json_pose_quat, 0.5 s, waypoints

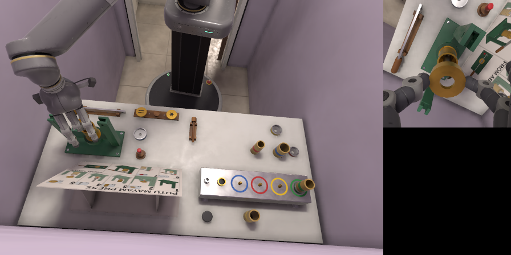R 647 -289 1057, 0 0 -100, 83 55 0, 52, tips 0 -38 175, 30 99 175, 0 36 177, -30 95 176. Base. Camera 951 95 1771, -43 0 -90, -17 98 8
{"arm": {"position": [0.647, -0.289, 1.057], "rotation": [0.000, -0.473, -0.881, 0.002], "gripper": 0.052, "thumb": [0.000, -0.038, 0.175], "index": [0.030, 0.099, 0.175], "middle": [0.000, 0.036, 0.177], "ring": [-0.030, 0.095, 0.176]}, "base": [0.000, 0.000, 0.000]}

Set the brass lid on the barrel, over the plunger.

{"arm": {"position": [0.647, -0.287, 1.031], "gripper": 0.037, "thumb": [0.000, -0.010, 0.166], "middle": [0.000, -0.005, 0.162], "ring": [-0.030, 0.095, 0.175]}}
